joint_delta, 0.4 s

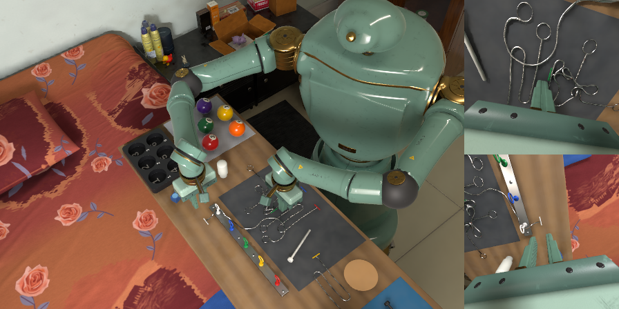R joints 96 47 -76 91 121 -117 15, 590 -280 92, 0 1 -100, 92 -40 0, 20. L joints 103 -3 -103 90 112 -93 99, 448 -85 12, 0 0 -100, -39 -92 0, 0. Torso joints 164. Base. Camera 1119 228 1191, -51 -36 -78, -51 86 -7

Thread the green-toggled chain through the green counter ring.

L499484499490498501507519 B500500500
